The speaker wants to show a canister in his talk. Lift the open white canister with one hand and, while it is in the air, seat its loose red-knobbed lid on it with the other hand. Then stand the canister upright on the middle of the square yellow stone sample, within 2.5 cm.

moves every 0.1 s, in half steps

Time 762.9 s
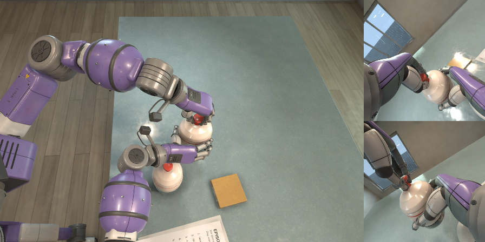C559 R520672336537545581591500459096t514487622i521603625m504602626r487599622e468652233 L520654338505599512400505500010t514464623i520439625m503440625r488445622e425621360

Lt501502500i500498500m500498499r500496500
Lt500505500i500495500m500495499r500494500
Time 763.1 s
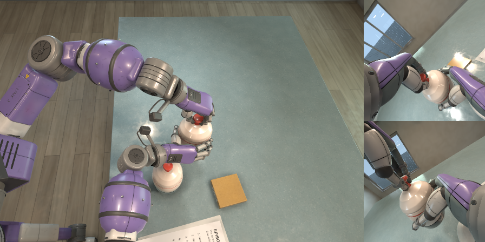C559 R520672336537545581591500459096t514487622i521603625m504602626r487599622e468652233 L520654338505599512400505500011t514464623i520437625m503439625r488442622e425621360

Rt499530502i499472503 Lt501514501i500488500m500487499r500485500
Lt501520501i500486500m500486500
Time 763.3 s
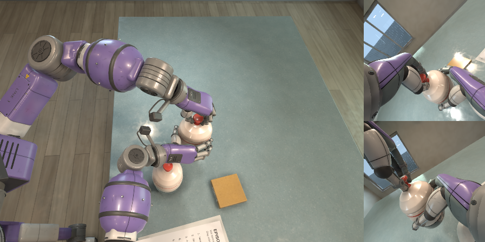C559 R520672336537545581591500459096t514487622i521603625m504602626r487599622e468652233 L520654338505599512400505500016t515466622i520435625m503436624r488439622e425621360

Lt501517501i500491500m501490501r500489500
Lt500507501i501497500r500493500
